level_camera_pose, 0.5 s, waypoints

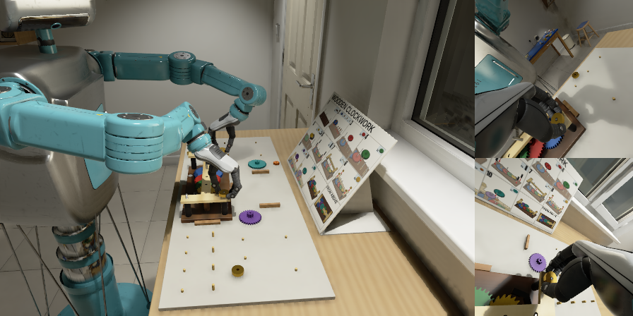R -38 471 730, 0 100 0, 90 0 -44, 19, tips 15 27 124, 24 59 125, 6 63 125. L -58 470 999, 0 100 0, 99 0 -10, 19, tips 15 -29 124, 24 -61 125, 7 -64 125. Base. Camera 564, 0 45 89, 100 1 0
R490618433500600500590500456019t500500500i500500500m500500500 L486618500500600500599500490019t500500500i500500500m500500500 B500500500

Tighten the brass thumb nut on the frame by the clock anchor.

R490617432500600500597500475021t500499500i500501500m500501500 L485617500500600500600500509021t500501500i500499500m500499500
